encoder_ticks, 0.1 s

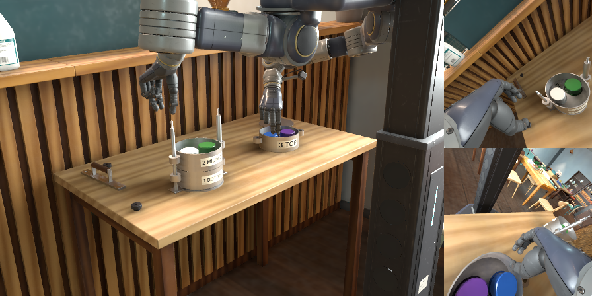R joints 41 73 -99 61 114 -86 -112, 462 -202 87, 0 -1 -100, -62 78 0, 20, tips 15 30 124, 24 64 126, 6 64 125, -10 40 65, -21 39 58. L joints 85 100 -91 124 73 -54 47, 423 285 269, 0 -4 -100, -100 1 0, 44, tips 15 -17 124, 23 -77 126, 6 -76 125, -10 -40 66, -21 -39 60. Torso joints 620. Base. Camera -542 971 579, 69 -63 -34, -68 -73 -2
2512,2876,918,2741,3349,1070,779,20,15,30,124,24,64,126,6,64,125,-10,40,65,-21,39,58,3017,3184,1012,3453,2879,1428,2584,44,15,-17,124,23,-77,126,6,-76,125,-10,-40,66,-21,-39,60,620,0,0,2048

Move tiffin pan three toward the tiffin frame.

2589,2877,905,2804,3372,1125,895,19,16,29,124,24,64,126,7,64,125,-10,40,66,-21,39,59,2878,3141,974,3407,2808,1420,2684,44,15,-17,124,23,-77,126,6,-76,125,-10,-40,66,-21,-39,59,621,0,0,2048
